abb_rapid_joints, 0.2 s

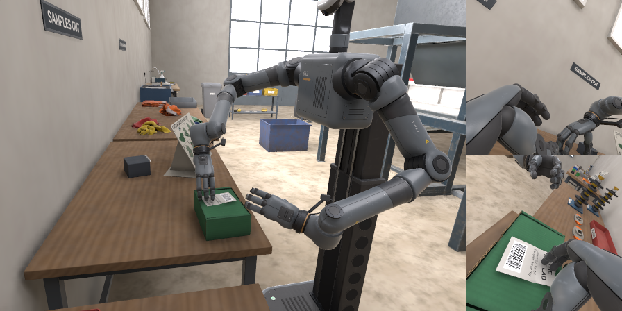R joints 63 47 -87 99 89 -39 -26, 496 -39 103, -8 -10 -99, 11 99 -11, 83, tips 17 -3 124, 28 96 125, 6 98 124, -17 97 121. L joints -31 27 5 105 142 -53 -54, 381 202 177, 26 -95 -16, -86 -16 -48, 36, tips 17 -21 124, 26 -73 125, 6 -73 124, -15 -73 121. Torso joints 791. Base. Camera 674 972 563, -25 -92 -30, -97 25 4
T_ROB_R: MoveAbsJ [62.8,47.5,-87.4,98.7,89.4,-38.9,-25.6], vmax, fine, tool0;
T_ROB_R: g_MoveTo 83.2;
T_ROB_R: Set_thumb [17.1,-2.6,123.7];
T_ROB_R: Set_index [28.1,96.5,124.6];
T_ROB_R: Set_middle [5.6,97.6,124.3];
T_ROB_R: Set_ring [-17.1,96.7,121.4];
T_ROB_L: MoveAbsJ [-30.9,27.4,4.7,105.3,141.9,-53.3,-53.8], vmax, fine, tool0;
T_ROB_L: g_MoveTo 35.9;
T_ROB_L: Set_thumb [16.8,-20.7,123.7];
T_ROB_L: Set_index [25.9,-73.1,124.8];
T_ROB_L: Set_middle [5.6,-73.2,124.3];
T_ROB_L: Set_ring [-15.0,-73.4,120.8];
Set_torso [791.0];
Set_base [0.0,0.0,0.0];

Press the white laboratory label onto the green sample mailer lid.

T_ROB_R: MoveAbsJ [63.3,46.2,-88.0,97.6,89.6,-40.7,-24.9], vmax, fine, tool0;
T_ROB_R: g_MoveTo 90.3;
T_ROB_R: Set_index [28.2,96.5,124.6];
T_ROB_R: Set_middle [5.6,110.6,124.3];
T_ROB_R: Set_ring [-17.1,96.6,121.4];
T_ROB_L: MoveAbsJ [-30.6,27.5,4.6,105.0,141.9,-53.2,-53.6], vmax, fine, tool0;
T_ROB_L: g_MoveTo 36.2;
T_ROB_L: Set_thumb [16.9,-20.7,123.7];
T_ROB_L: Set_index [26.4,-73.3,124.8];
T_ROB_L: Set_middle [5.6,-73.3,124.2];
T_ROB_L: Set_ring [-15.4,-73.6,120.8];
Set_base [0.1,0.0,0.0];
